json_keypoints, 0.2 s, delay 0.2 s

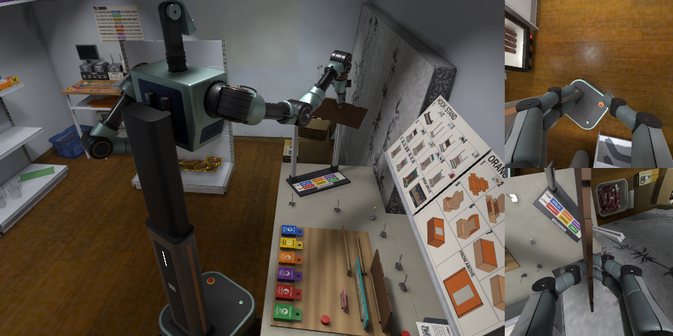R 721 -312 1282, 32 4 -95, 89 32 32, 0, tips 0 -9 145, 12 7 146, -12 8 146. L 53 293 961, -34 14 -93, 82 52 -22, 39, tips 0 29 146, 12 -28 146, -12 -28 147. Base. Camera -654 -901 1878, 64 53 -55, 62 -78 -3
{"right": {"points": [683.0, -317.3, 1395.7, 712.4, -315.6, 1278.9, 730.3, -309.2, 1285.2], "thumb": [0.0, -8.8, 144.7], "index": [11.5, 7.4, 146.2], "middle": [-11.5, 8.1, 146.5]}, "left": {"points": [93.4, 275.6, 1072.4, 77.4, 308.2, 954.2, 28.4, 277.0, 967.2], "thumb": [0.0, 28.7, 145.7], "index": [11.5, -27.6, 146.2], "middle": [-11.5, -28.2, 146.8]}, "base": [0.0, 0.0, 0.000]}

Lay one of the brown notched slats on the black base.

{"right": {"points": [705.6, -210.3, 1400.5, 738.2, -221.5, 1285.2, 750.1, -205.8, 1288.7], "thumb": [0.0, 19.2, 127.7], "index": [11.5, -15.0, 134.0], "middle": [-11.5, -15.6, 133.7]}, "left": {"points": [93.1, 276.1, 1072.3, 77.2, 308.7, 954.1, 28.1, 277.5, 967.1], "index": [11.5, -28.0, 146.2], "middle": [-11.5, -28.1, 146.9]}, "base": [0.0, -0.1, 0.000]}
